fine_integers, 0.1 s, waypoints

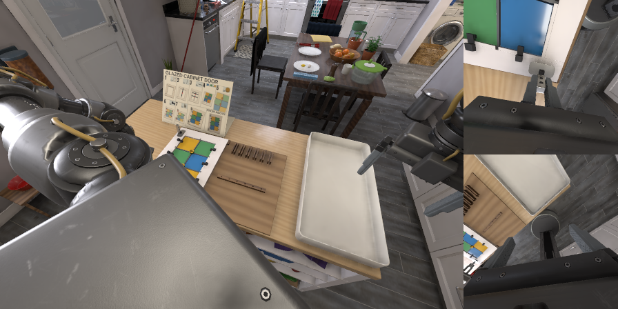R 456 -25 1304, 0 0 -100, 0 -100 0, 110. L 117 672 960, 0 0 -100, -88 -47 0, 15. Base. Head 48 50. Camera 101 58 1613, 43 48 -77, 74 -67 0
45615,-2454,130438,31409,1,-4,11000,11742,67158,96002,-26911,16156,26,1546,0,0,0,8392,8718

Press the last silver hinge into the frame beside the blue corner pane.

45596,-2530,130430,31413,2,-2,11000,11711,67156,95004,-27017,15982,26,46,2,7,1,8372,8716
